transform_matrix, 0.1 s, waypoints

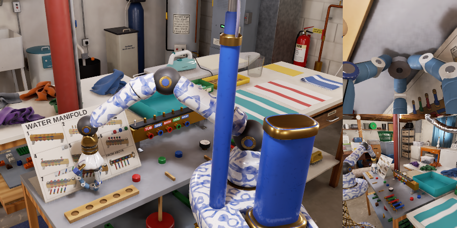R 247 533 31, 0 0 -100, 91 42 0, 23, tips 0 -20 147, 17 10 146, -16 10 146. Base. Camera -935 529 856, 88 -22 -41, -24 -97 2
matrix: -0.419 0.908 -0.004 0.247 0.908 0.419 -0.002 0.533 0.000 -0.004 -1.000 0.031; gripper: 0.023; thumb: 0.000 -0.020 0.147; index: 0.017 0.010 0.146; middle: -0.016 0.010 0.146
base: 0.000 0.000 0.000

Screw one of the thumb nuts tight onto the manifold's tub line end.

matrix: -0.043 0.999 -0.008 0.286 0.999 0.043 -0.005 0.443 -0.004 -0.008 -1.000 0.092; gripper: 0.008; thumb: 0.000 -0.007 0.141; index: 0.003 0.001 0.138; middle: -0.001 0.000 0.138
base: 0.001 0.000 0.000
